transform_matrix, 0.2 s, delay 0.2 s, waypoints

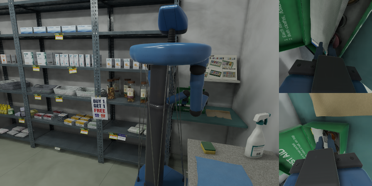R 582 -91 62, 57 32 -76, -67 -35 -65, 17. L 495 87 62, 52 40 -75, -68 -34 -65, 20. Base. Camera -1097 -694 594, 72 66 -23, 68 -74 2
right matrix: 0.471 -0.673 0.570 0.582 -0.882 -0.345 0.322 -0.091 -0.020 -0.655 -0.756 0.062; gripper: 0.017
left matrix: 0.518 -0.676 0.524 0.495 -0.850 -0.341 0.400 0.087 -0.091 -0.653 -0.752 0.062; gripper: 0.020
base: 0.000 0.000 0.000

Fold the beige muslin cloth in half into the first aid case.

right matrix: 0.471 -0.669 0.574 0.582 -0.882 -0.339 0.329 -0.090 -0.025 -0.661 -0.750 0.066; gripper: 0.020
left matrix: 0.520 -0.670 0.530 0.497 -0.849 -0.336 0.408 0.088 -0.095 -0.662 -0.743 0.064
